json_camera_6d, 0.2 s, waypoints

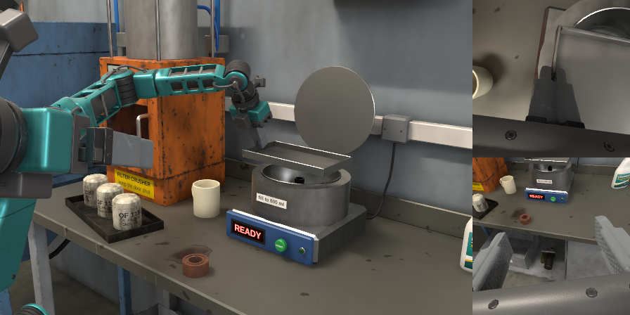R -141 -4 490, 38 8 92, 92 0 -38, 94. L 66 -42 1276, 30 74 60, 76 19 -62, 3. Camera 1418, 1 -96 -26
{"right": {"position": [-0.141, -0.004, 0.490], "rotation": [0.032, -0.996, 0.079, 0.924, -0.001, -0.382], "gripper": 0.094}, "left": {"position": [0.066, -0.042, 1.276], "rotation": [0.573, -0.642, 0.509, 0.761, 0.186, -0.622], "gripper": 0.003}}

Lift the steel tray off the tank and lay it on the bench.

{"right": {"position": [-0.141, -0.004, 0.490], "rotation": [0.031, -0.996, 0.078, 0.924, -0.001, -0.382], "gripper": 0.094}, "left": {"position": [0.049, -0.032, 1.234], "rotation": [0.569, -0.642, 0.513, 0.760, 0.174, -0.626], "gripper": 0.000}}
